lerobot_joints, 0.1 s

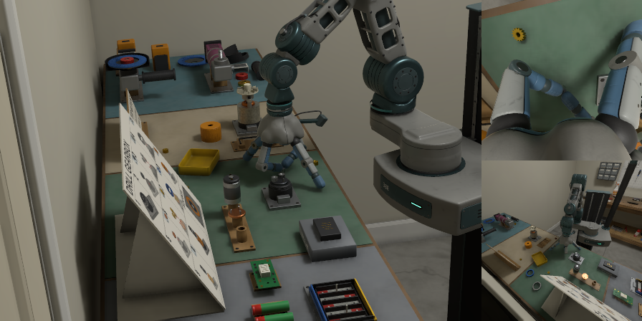R joints 95 -89 10 127 0 43 -22, 346 -197 5, 0 0 -100, 96 28 0, 4, tips 0 -11 128, 121 0 141, 0 12 128, -120 0 142. Torso joints 591. Base. Camera 1201 1320 838, -40 -82 -41, -88 46 -6
{"j1.pos": 95.0, "j2.pos": -89.2, "j3.pos": 10.0, "j4.pos": 127.2, "j5.pos": 0.1, "j6.pos": 42.8, "j7.pos": -21.9, "grip.pos": 3, "thumb_x.pos": 0.0, "thumb_y.pos": -11.2, "thumb_z.pos": 127.6, "index_x.pos": 120.7, "index_y.pos": 0.0, "index_z.pos": 141.2, "middle_x.pos": 0.0, "middle_y.pos": 12.2, "middle_z.pos": 127.8, "ring_x.pos": -120.0, "ring_y.pos": 0.0, "ring_z.pos": 141.5, "t1.pos": 590.7, "forward.pos": 0.0, "left.pos": 0.0, "turn_left.pos": 0.0}

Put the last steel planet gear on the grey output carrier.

{"j1.pos": 93.2, "j2.pos": -89.0, "j3.pos": 5.0, "j4.pos": 124.7, "j5.pos": 0.1, "j6.pos": 50.3, "j7.pos": -20.3, "grip.pos": 0, "thumb_x.pos": 0.0, "thumb_y.pos": -9.0, "thumb_z.pos": 125.5, "index_x.pos": 113.7, "index_y.pos": 0.0, "index_z.pos": 147.2, "middle_x.pos": 0.0, "middle_y.pos": 8.2, "middle_z.pos": 124.6, "ring_x.pos": -113.0, "ring_y.pos": 0.0, "ring_z.pos": 146.5, "t1.pos": 590.9, "forward.pos": 0.0, "left.pos": 0.0, "turn_left.pos": 0.0}
